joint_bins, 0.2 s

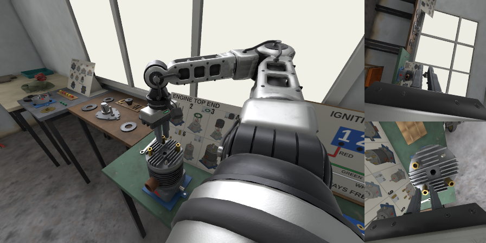R joints -7 101 9 125 -80 84 -135, 322 -358 215, 1 0 -100, 15 99 0, 21. L joints 14 46 -2 84 -47 72 9, 480 269 219, 36 -93 0, 0 0 100, 13. Torso joints 484. Base. Head -60 34. Camera 84 -77 526, 41 -72 -57, -87 -50 0

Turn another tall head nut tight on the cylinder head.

127 129 128 128 128 128 127 49 128 128 128 128 128 128 128 29 128 128 128 128 128 128
